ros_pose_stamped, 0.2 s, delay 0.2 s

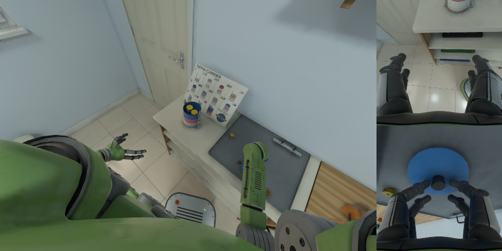R 391 -321 36, 11 -41 -91, 97 26 0, 37, tips 18 -26 147, 18 28 147, -18 26 147, -18 -26 147. L 329 375 134, 69 -24 -68, -44 -89 -13, 126, tips 18 74 147, 18 -74 147, -18 -74 147, -18 74 147. Base. Camera 100 16 769, 55 12 -83, 21 -98 0
right_pose: {position: {x: 0.3908, y: -0.3208, z: 0.0360}, orientation: {x: 0.595, y: 0.774, z: -0.131, w: 0.173}}
right_gripper: {position: 0.0372}
right_thumb: {thumb_x: 0.0184, thumb_y: -0.0256, thumb_z: 0.1466}
right_index: {index_x: 0.0184, index_y: 0.0277, index_z: 0.1465}
right_middle: {middle_x: -0.0184, middle_y: 0.0262, middle_z: 0.1467}
right_ring: {ring_x: -0.0184, ring_y: -0.0262, ring_z: 0.1467}
left_pose: {position: {x: 0.3288, y: 0.3748, z: 0.1336}, orientation: {x: 0.887, y: -0.233, z: 0.397, w: 0.033}}
left_gripper: {position: 0.1261}
left_thumb: {thumb_x: 0.0184, thumb_y: 0.0740, thumb_z: 0.1466}
left_index: {index_x: 0.0184, index_y: -0.0741, index_z: 0.1465}
left_middle: {middle_x: -0.0184, middle_y: -0.0741, middle_z: 0.1465}
left_ring: {ring_x: -0.0184, ring_y: 0.0741, ring_z: 0.1465}
base: {forward: 0.0000, left: 0.0000, turn_left: 0.000}

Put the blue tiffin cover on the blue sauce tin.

right_pose: {position: {x: 0.3900, y: -0.3210, z: 0.0346}, orientation: {x: 0.595, y: 0.774, z: -0.133, w: 0.172}}
right_gripper: {position: 0.0077}
right_thumb: {thumb_x: 0.0184, thumb_y: -0.0075, thumb_z: 0.1410}
right_index: {index_x: 0.0184, index_y: 0.0023, index_z: 0.1386}
right_middle: {middle_x: -0.0184, middle_y: 0.0008, middle_z: 0.1384}
right_ring: {ring_x: -0.0184, ring_y: -0.0008, ring_z: 0.1384}
left_pose: {position: {x: 0.3289, y: 0.3746, z: 0.1337}, orientation: {x: 0.887, y: -0.233, z: 0.396, w: 0.034}}
